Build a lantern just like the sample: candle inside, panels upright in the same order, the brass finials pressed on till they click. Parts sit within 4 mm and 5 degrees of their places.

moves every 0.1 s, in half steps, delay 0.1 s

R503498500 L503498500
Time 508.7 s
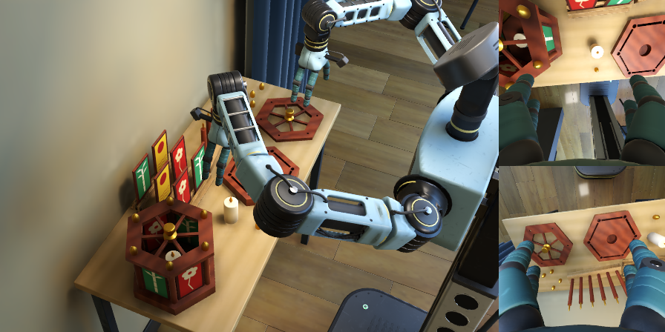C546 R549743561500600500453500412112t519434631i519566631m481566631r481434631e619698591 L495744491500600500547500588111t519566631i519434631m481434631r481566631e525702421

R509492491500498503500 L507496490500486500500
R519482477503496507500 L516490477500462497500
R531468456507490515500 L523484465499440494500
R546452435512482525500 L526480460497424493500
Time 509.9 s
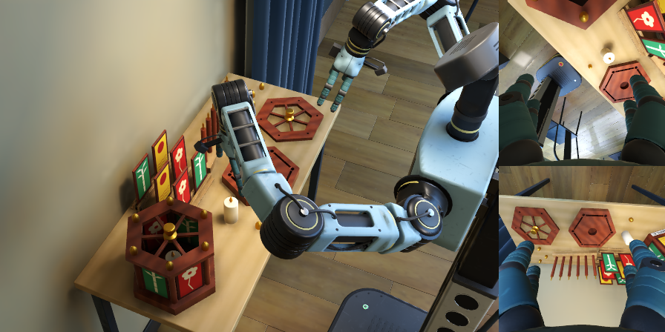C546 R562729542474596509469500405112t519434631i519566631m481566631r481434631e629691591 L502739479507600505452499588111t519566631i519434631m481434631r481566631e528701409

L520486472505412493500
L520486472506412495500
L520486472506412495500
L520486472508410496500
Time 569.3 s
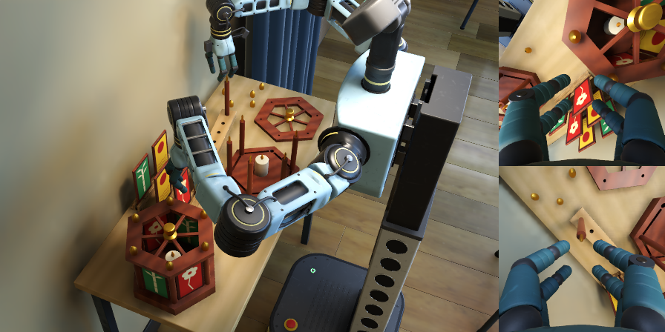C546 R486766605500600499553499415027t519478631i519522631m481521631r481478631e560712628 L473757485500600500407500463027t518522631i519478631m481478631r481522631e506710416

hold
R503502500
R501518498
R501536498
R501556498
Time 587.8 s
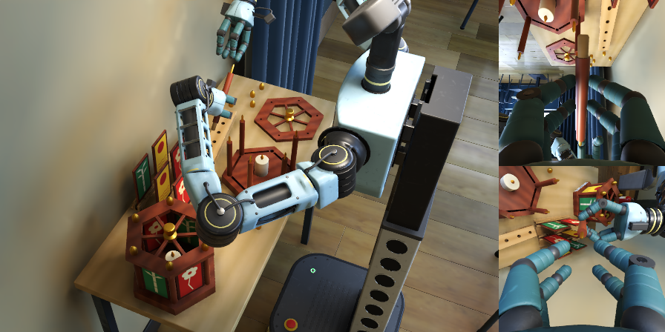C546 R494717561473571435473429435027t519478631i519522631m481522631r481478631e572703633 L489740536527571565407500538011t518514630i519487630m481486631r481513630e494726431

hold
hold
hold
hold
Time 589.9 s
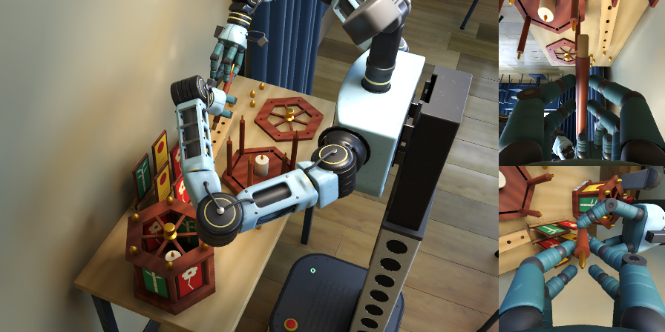C546 R490728551473571435473429435013t519486631i519515632m481516631r481486631e567704630 L489740537527571565407500538011t518514631i519487631m481486630r481514631e494726431

Rt500509496i500486494m500490495r500512495
Rt500512495i500482493m500487493r500515493
hold
Ri500483493
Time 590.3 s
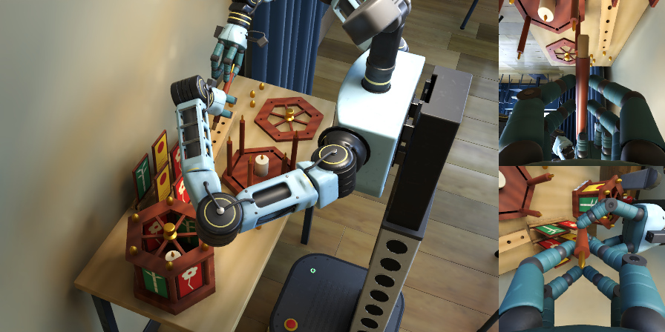C546 R490728551473571435473429435010t519487631i519514631m481507628r481495628e567704630 L489740537527571565407500538011t518514631i519487631m481486630r481514631e494726431

hold
Rt500509497i500486495m500495498r500505498
Rt500506498i500491497m500499500r500501500
Rt500505498i500492497m500501500r500499500
hold
Lt500496499i500507498m500507498r500493498
Lt500499499i500502499m500502499r500498499
Lt500501500i500499500m500499500r500501500
Lt500503500i500497500m500497500r500503500
Lt500505500i500495500m500495500r500505500
Lt500508500i500492500m500491500r500508500
Lt500506500m500494500
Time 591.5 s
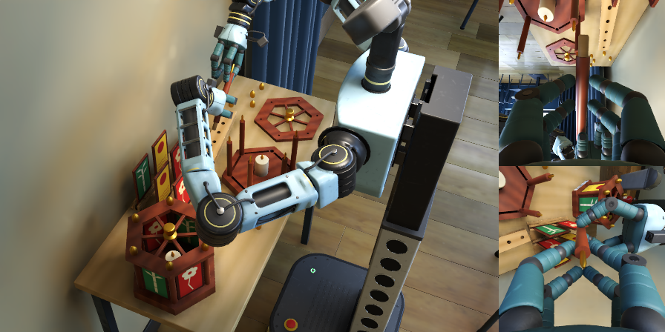C546 R490728551473571435473429435011t519487631i519514631m481509628r481494628e567704630 L489740537527571565407500538017t518517631i519484631m481483631r481516631e494726431

hold
L502496497
L499484484
L490466469
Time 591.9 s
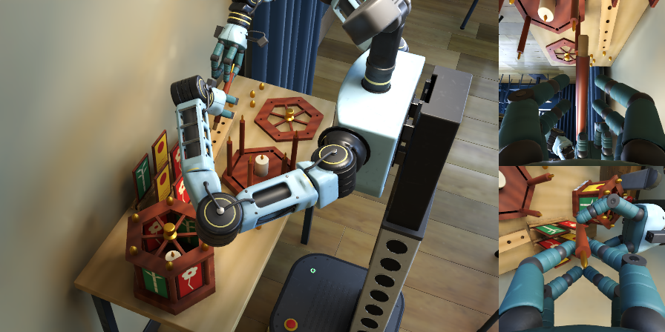C546 R490728551473571435473429435011t519487630i519514631m481509628r481494628e567704630 L489740537527571565407501538029t518523631i519477631m481477631r481523631e494726431

L479444443499500502500
R503498500503500500500 L469432422496500502500t500499500i500501500m500501500r500499500
R501498498516500494500 L459442402483500507500t500496499i500507499m500506499r500493499
R500496497531500487500 L451460389466500513500t500499500i500501500m500501500r500499500
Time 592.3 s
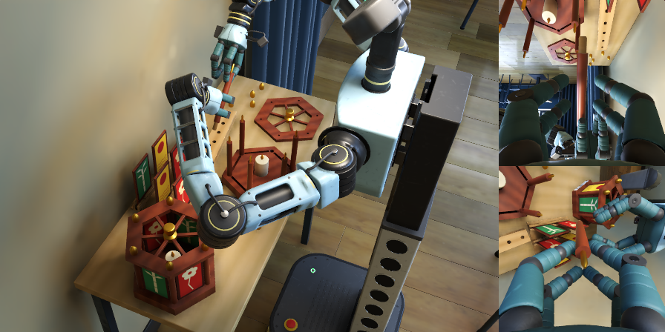C546 R490728551473571435473429435011t519487630i519514631m481509628r481494628e567704630 L486734530527571565407500538030t518523631i519477631m481477631r481523631e496724428

R501494496544500482500 L444482382449500520500
R501494496552500478500 L439496379438500525500
R501494496555500478500i500490497m500499500r500501500 L437506377429500528500
R501494496557500479500t500506498i500489496m500498499r500502499 L439508379426500529500e495460514
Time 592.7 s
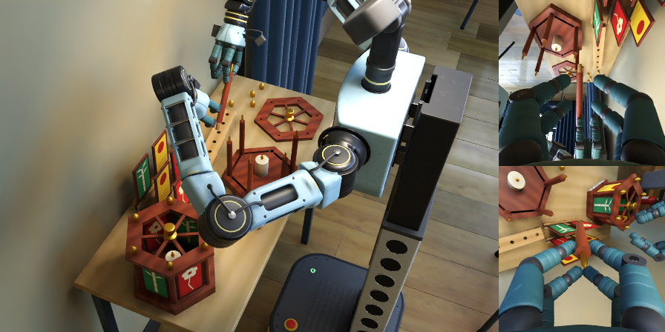C546 R490728551479583449468445423011t519487630i519514631m481509628r481494628e561697624 L478730513520585549407500538026t518522631i519479631m481479631r481521631e497719425

R501496496557502479500t500507498i500488495m500496499r500504499 L440510380429500528500e501458506
R502496494557502479500t500508497i500486494m500495498r500505498 L444510385436500526500e510452497
R502496494557502479500t500506498i500489495m500497499r500503499 L454508402449500520500e514458490
R502496494553500481500t500505499i500492497m500500501r500499500 L464506423464500513500e515466489
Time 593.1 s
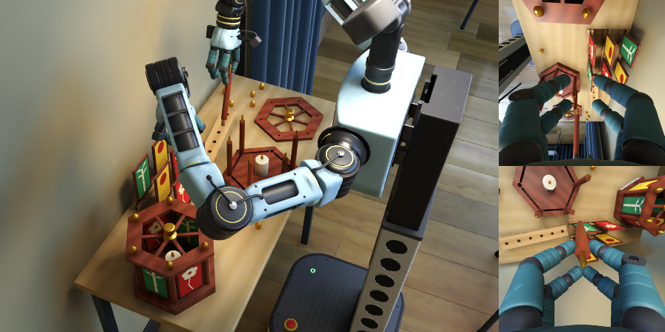C546 R490728551490596476463474411010t519487631i519514631m481508628r481495628e554688612 L468732494506598516408500538027t518522631i519478631m481479631r481522631e498713426

R502496497539500486500i500491497m500499500r500501500 L477502449479500509500e510478492
R503496500523500492500m500500501r500499500
Ri500492497m500499500r500501500
L502500501
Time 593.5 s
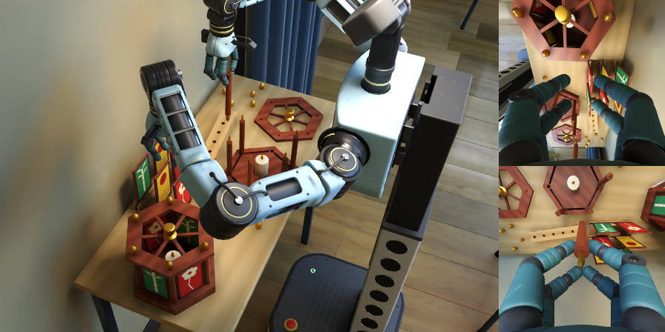C546 R490728551499600498462498408011t519487631i519514631m481508629r481494629e549684600 L462733484500600501407500538027t518522631i519478631m481479631r481522631e500709424

hold
hold
R503476500
R504458501
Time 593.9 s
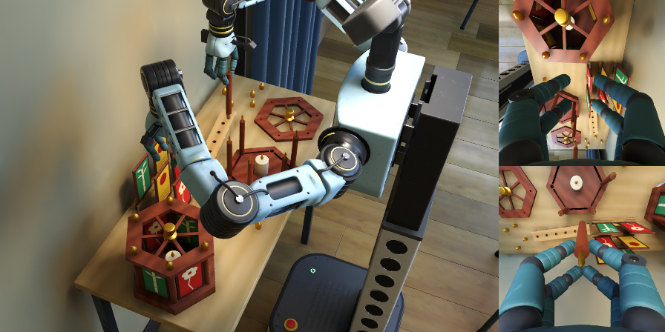C546 R490728551500600500461500408011t519487631i519514631m481508629r481494629e549684599 L462733484500600500408500538027t518522631i519478631m481479631r481522631e500709424

R514454505500498500500
R526472511500494500500
R547512523500486500500
R565552533500478500500
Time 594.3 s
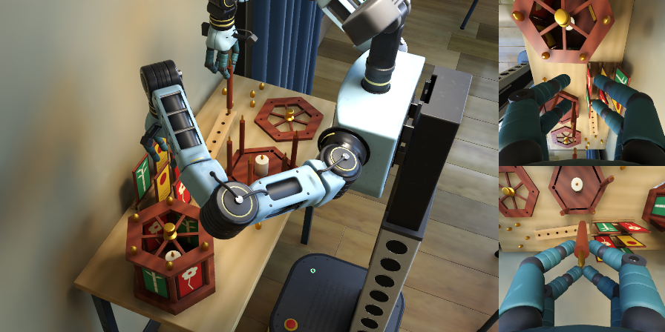C546 R491722551500600500462500407011t519487631i519514631m481508629r481494629e550682599 L462733484500600500408500538027t518522631i519478631m481479631r481522631e500709424

R577584540500470500500t500506498i500491497m500499499
R586604541500464500500t500507497i500489495m500497498r500503498
R589614541500462500500t500508497i500487495m500495498r500505498
R589620541500460497500t500509496i500486494m500494497r500506497
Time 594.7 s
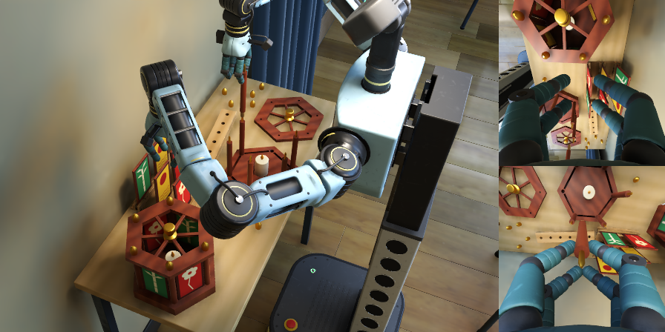C546 R501732556499600500475500403011t519487631i519514631m481508629r481494629e555685610 L462733484500600500408500538027t518522631i519478631m481479631r481522631e500709424

R584626537500464497500t500510496i500484493m500493497r500507497
R578628535500468497500t500511496i500483493m500492496r500508496
R569632531501476498500i500482492e525548547
R559630524501482498500
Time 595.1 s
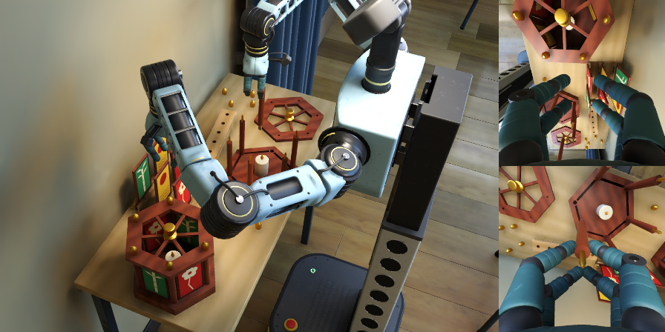C546 R513751562499600500494500400010t519488631i519514631m481507628r481495628e561693622 L462733484500600500408500538027t518522631i519478631m481479631r481522631e500709424

R542614517500488500500
R526590508
R514558505
hold
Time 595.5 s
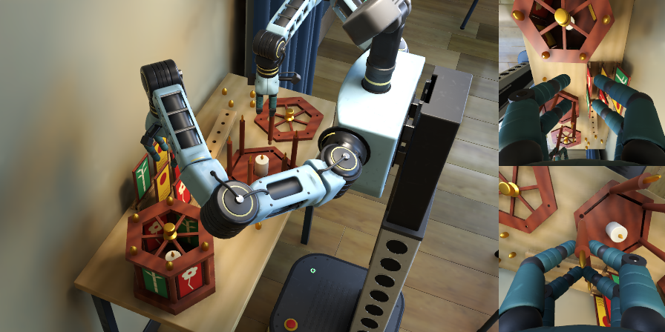C546 R520769565500600500502500400010t519488631i519514631m481507628r481495628e563699627 L462733484500600500408500538027t518522631i519478631m481479631r481522631e500709424

hold
Rt500507497i500487495m500497499r500503499
Rt500504498i500492497m500501500r500499500
hold
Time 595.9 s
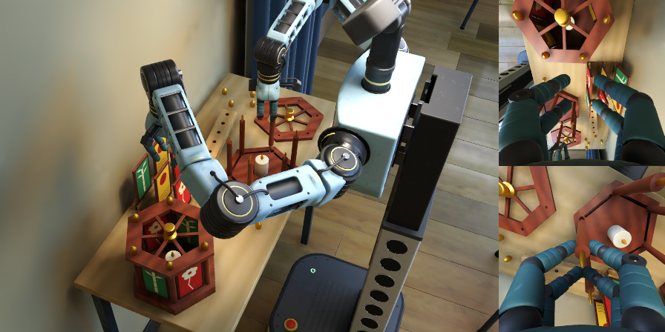C546 R521773565500600500503500400010t519487631i519514631m481508629r481494628e563701627 L462733484500600500408500538027t518522631i519478631m481479631r481522631e500709424

R503500500
R504502501
R506504499
R507506500
R509506501
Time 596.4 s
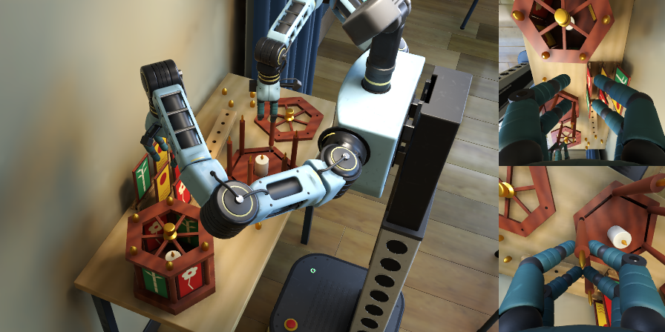C546 R521774565500600500503500400011t519487631i519514631m481509629r481494628e563701627 L462733484500600500408500538027t518522631i519478631m481479631r481522631e500709424

R507506500
R504506501
R504508501
R502510501
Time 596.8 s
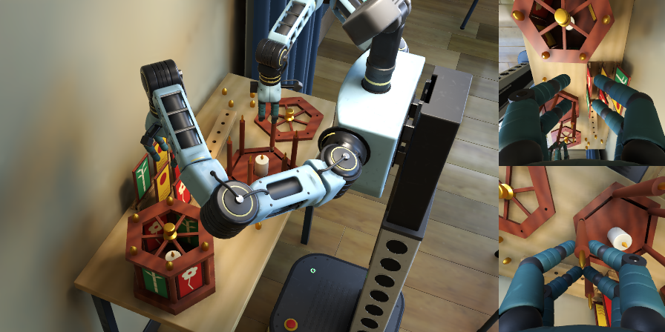C546 R522775565500600500503500400011t519487631i519514631m481509629r481494628e563701627 L462733484500600500408500538027t518522631i519478631m481479631r481522631e500709424

R503512500
R503514500
R503514500
R502514501
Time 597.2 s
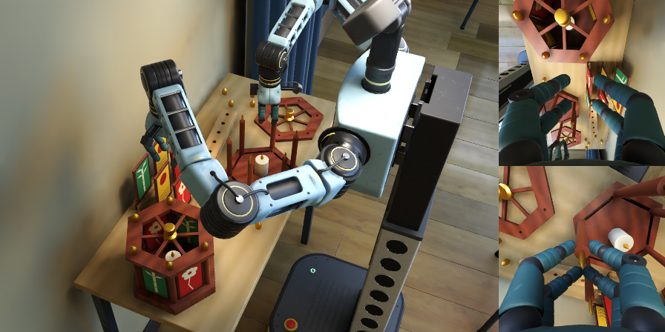C546 R522777565500600500503500400011t519487631i519514631m481509629r481494628e563702627 L462733484500600500408500538027t518522631i519478631m481479631r481522631e500709424

R502514501
R502514501
R503514500
R503514500
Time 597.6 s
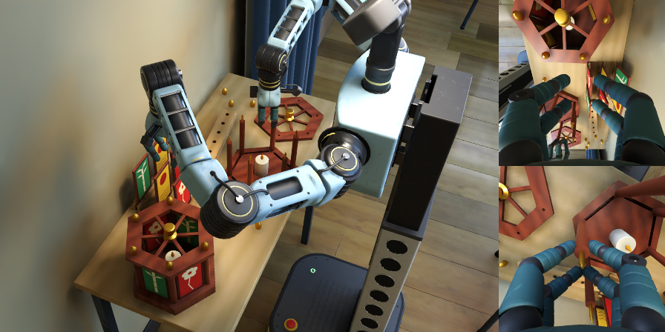C546 R521779565500600500503500400011t519487631i519514631m481509629r481494628e562703627 L462733484500600500408500538027t518522631i519478631m481479631r481522631e500709424

hold
hold
hold
hold
Rt500503499i500496498 L502520514t500498500i500503500m500502500r500497500
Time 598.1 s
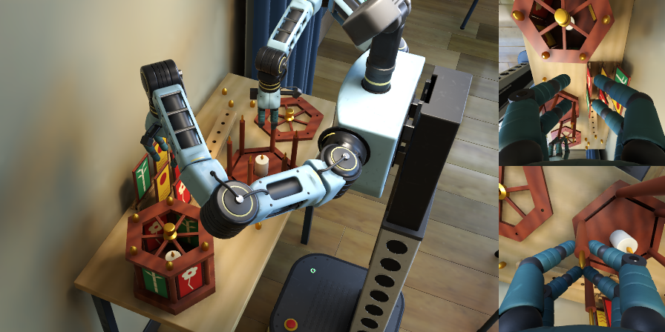C546 R522781565500600500503500400011t519487631i519514631m481509629r481494628e561704627 L462733484500600500408500538027t518522631i519478631m481479631r481522631e500709424

R502502501t500500501i500501500 L502542528t500495499i500508498m500507498r500492498
R502500501t500498500i500502500m500502500r500498500 L503574548t500499500i500502500m500502500r500498500
R502496501t500496500i500504500m500505500r500495500 L502598563t500495499i500507498m500506499r500493498
R502472501t500491499i500508500m500510501r500488501 L504614574t500500501i500498501m500498501r500502501
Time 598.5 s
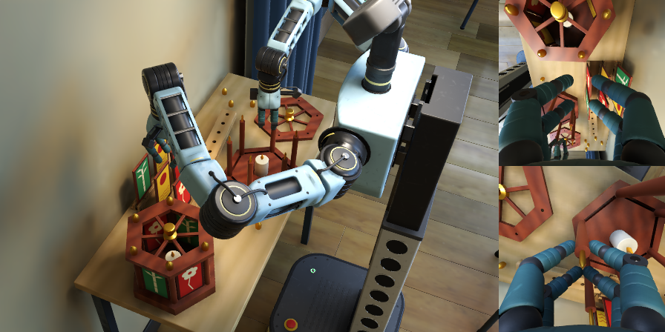C546 R522781565500600500503500400013t519486631i519515631m481509629r481493628e561704627 L462738487500600500408500538019t518519631i519483630m481483630r481517630e499710425

R503446500t500492500m500511502r500487502 L505622577
R503414502m500509502r500489502 L505622579500500500500
R503398510t500499501i500501500e529460504 L506618575t500501500e472530546
R503402541r500497501 L504602564e475524546
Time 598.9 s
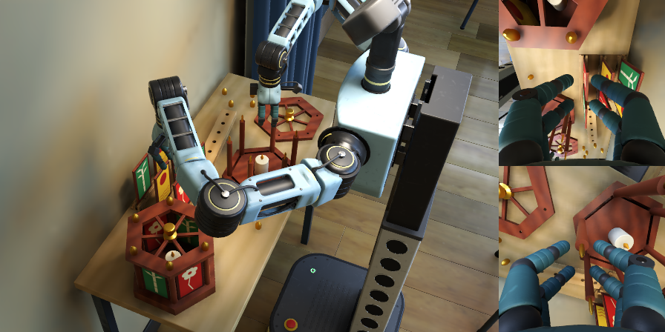C546 R521775565499600500503500400028t519478631i519522631m481519630r481482630e563702627 L462756498500600500408500538020t518519631i519482631m481482631r481518631e495715430

R500416576t500501500 L504580549
R501440610500498500500 L504550532
R500458635
R501474648501496498500
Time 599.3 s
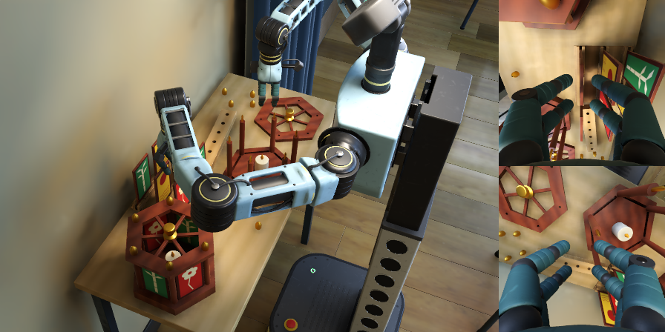C546 R521761574499600500503500400028t519478631i519522631m481521631r481479631e572698631 L463770507500600499408501538021t518519631i519481631m481481631r481519631e492718436

R501484655
R502492658501496498500
R502496658e568530521
R500496656
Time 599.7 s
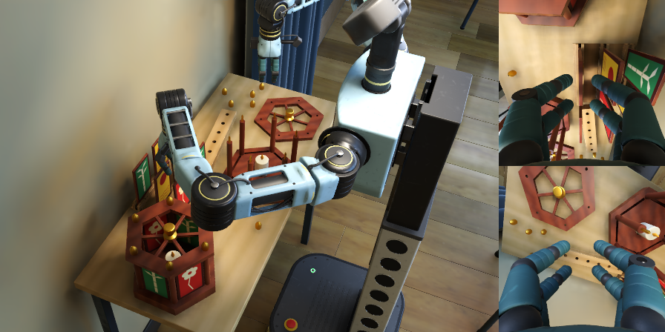C546 R521758596499600499505499400027t519478631i519522631m481521631r481478631e586704638 L463771508500600500407500538021t518519631i519481631m481481631r481519631e492719437

R502496650503498500500
R502498629503498500500 L501500498
R502498602
R501500564
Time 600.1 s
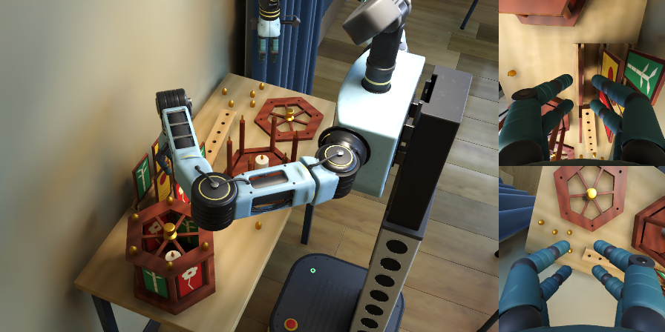C546 R521757619500600499506499400027t519478631i519522631m481521631r481478631e595708640 L463771508500600500407500538021t518519631i519481631m481481631r481519631e492719437

hold
hold
hold
hold
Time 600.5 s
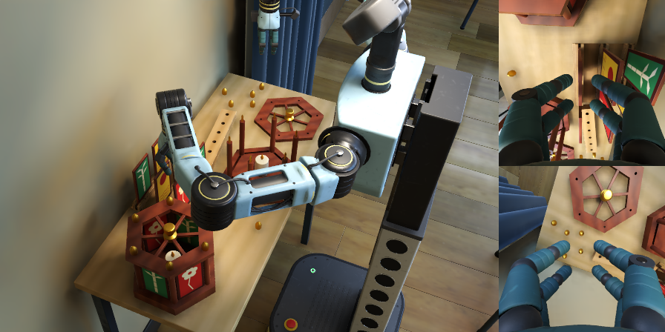C546 R521757627500600499507499400027t519478631i519522631m481521631r481478631e596709640 L463771508500600500407500538021t518519631i519481631m481481631r481519631e491719437

hold
R503498500 L504520501
L509540501t500495500i500505500m500504500r500495500
L509554501
L507556500t500495500i500505500m500504500r500495500
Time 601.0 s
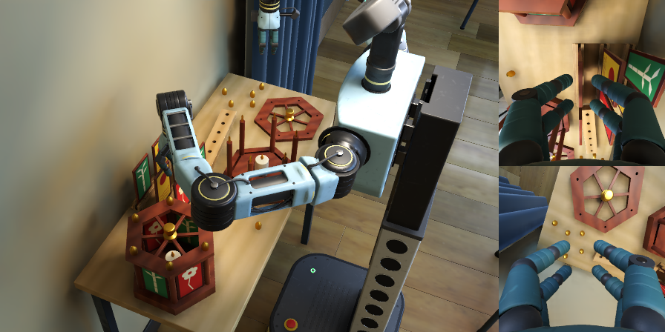C546 R521757627500600500506500400027t519478631i519522631m481521631r481478631e596709640 L463773508500600500407500538020t518518631i519482631m481481631r481518631e491719437

L504542498t500495500i500505500m500504500r500495500
Lt500495500i500505500m500504500r500495500
Lt500495500i500505500m500504500r500495500
Lt500495500i500505500m500504500r500495500
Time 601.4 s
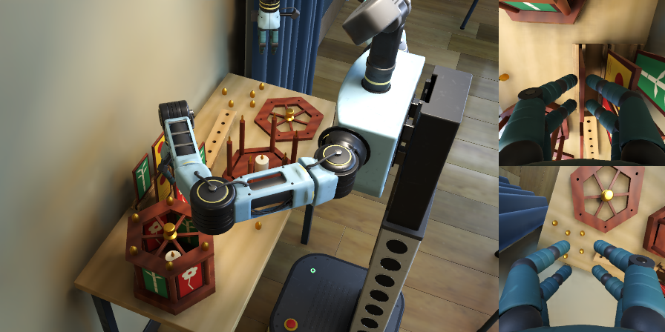C546 R521757627500600500506500400027t519478631i519522631m481521631r481478631e596709640 L463781508500600500407500538007t518512631i519488631m481486631r481512631e491722437

Lt500495500i500505500m500504500r500495500
Lt500500499i500500499m500504501r500497500
R501500498 Lt500493497i500511496m500508497r500491496
Lt500480488i500530481m500528483r500472482
Lt500469479i500543464m500541465r500458464
